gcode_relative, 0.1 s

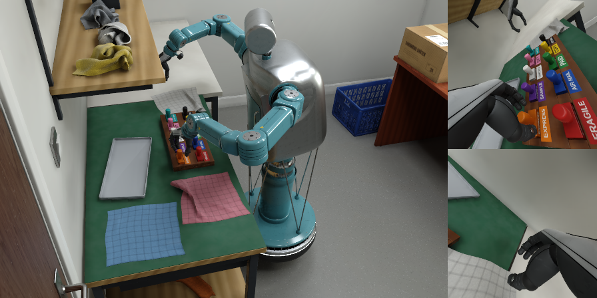R 511 -388 937, 0 0 -100, 100 -9 0, 44, tips 15 17 125, 22 76 125, 4 77 125. L 491 116 872, 7 0 -100, -52 86 -4, 44, tips 15 -18 124, 21 -76 125, 4 -77 125. Base. Camera 660 1445 1901, -20 -77 -61, -97 25 1

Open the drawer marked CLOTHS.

T2 G91 G1 X0.0 Y0.0 Z3.0 A0.0 B0.0 C0.0 S44.5
